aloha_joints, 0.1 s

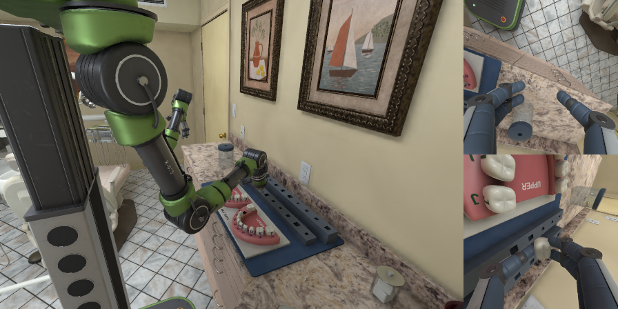R joints -29 13 91 -2 -84 -51, 572 124 121, 34 73 -59, -10 65 75, 18, tips 0 -16 144, 12 19 146, -12 19 147. L joints 47 8 133 -38 -108 -140, 303 554 268, 5 9 -99, -31 95 7, 50, tips 0 34 146, 12 -33 146, -12 -33 146. Torso joints 721. Base. Camera 108 -679 634, 35 86 -37, 93 -38 1
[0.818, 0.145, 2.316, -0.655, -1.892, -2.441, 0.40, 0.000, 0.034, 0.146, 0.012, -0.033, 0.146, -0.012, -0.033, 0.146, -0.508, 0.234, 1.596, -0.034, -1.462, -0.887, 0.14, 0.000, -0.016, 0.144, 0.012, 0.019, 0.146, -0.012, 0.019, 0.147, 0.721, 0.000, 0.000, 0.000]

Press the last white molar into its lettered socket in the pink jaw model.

[0.818, 0.145, 2.315, -0.655, -1.891, -2.440, 0.39, 0.000, 0.033, 0.145, 0.012, -0.033, 0.146, -0.012, -0.033, 0.146, -0.510, 0.151, 1.693, 0.065, -1.521, -0.496, 0.02, 0.000, 0.006, 0.133, 0.012, -0.002, 0.138, -0.012, -0.003, 0.138, 0.721, 0.000, 0.000, 0.000]
